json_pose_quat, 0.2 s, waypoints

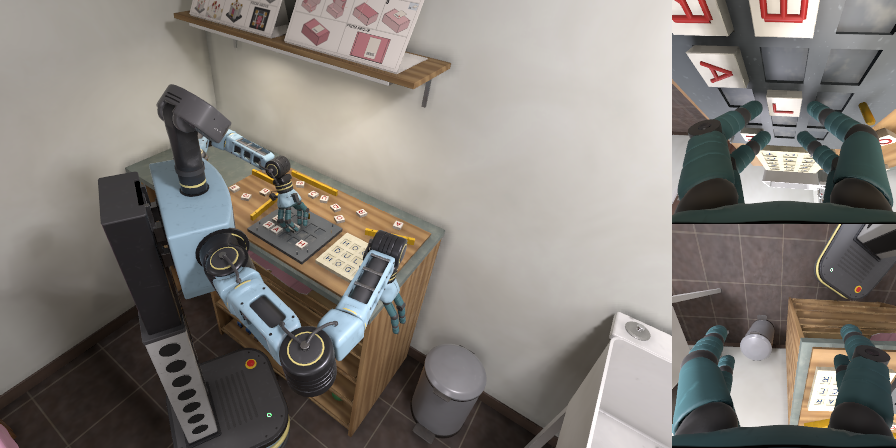R 392 -343 163, 0 0 -100, -50 86 0, 112, tips 19 -66 131, 19 66 131, -19 66 131, -19 -66 131. L 384 177 51, 14 -41 -90, 90 43 -6, 44, tips 19 31 131, 19 -30 131, -19 -23 130, -19 23 130. Base. Camera -15 -844 967, 37 68 -64, 90 -44 5
{"right": {"position": [0.392, -0.343, 0.163], "rotation": [0.002, 0.260, -0.966, -0.001], "gripper": 0.112, "thumb": [0.019, -0.066, 0.131], "index": [0.019, 0.066, 0.131], "middle": [-0.019, 0.066, 0.131], "ring": [-0.019, -0.066, 0.131]}, "left": {"position": [0.384, 0.177, 0.051], "rotation": [0.171, 0.515, 0.828, -0.142], "gripper": 0.044, "thumb": [0.019, 0.031, 0.131], "index": [0.019, -0.030, 0.131], "middle": [-0.019, -0.023, 0.130], "ring": [-0.019, 0.023, 0.130]}, "base": [0.000, 0.000, 0.000]}

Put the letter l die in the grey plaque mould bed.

{"left": {"gripper": 0.042, "thumb": [0.019, 0.030, 0.131], "index": [0.019, -0.029, 0.131], "middle": [-0.019, -0.028, 0.131], "ring": [-0.019, 0.027, 0.131]}}
